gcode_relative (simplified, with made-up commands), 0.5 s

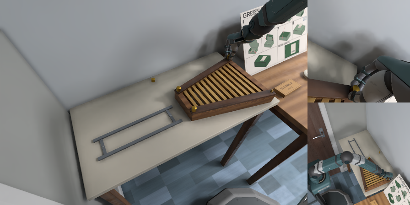R 663 -254 72, 0 0 -100, 91 -41 0, 8, tips 15 34 125, 24 57 125, 6 57 125. Base. Camera 222 357 594, 58 -25 -78, -49 -87 -9

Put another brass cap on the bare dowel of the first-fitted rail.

G91 G1 X0.0 Y0.0 Z0.0 A0.0 B0.0 C0.0 S17.9
M100 (thumb) -2.5 -19.4 4.5
M100 (index) 2.0 13.8 3.2
M100 (middle) 0.1 9.3 1.8
